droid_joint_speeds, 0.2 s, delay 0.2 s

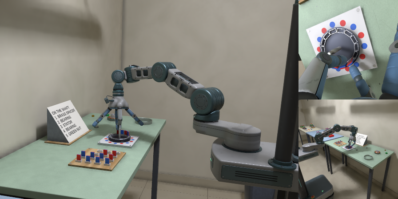R joints 24 3 59 49 -48 80 82, 655 -197 64, -11 21 -97, 45 -86 -23, 14, tips 0 -17 157, 124 0 138, 0 16 158, -123 0 139. Torso joints 569. Base. Camera 186 1176 456, 22 -96 -16, -97 -23 5

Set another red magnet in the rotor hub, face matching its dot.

[0.54, -0.71, -0.02, -0.08, -0.01, 0.00, 0.20, 0.92, 0.000, 0.000, 0.000, 0.000, 0.000, 0.000, 0.000, 0.000, 0.000, 0.000, 0.000, 0.000, -0.002, 0.000, 0.000, 0.00]
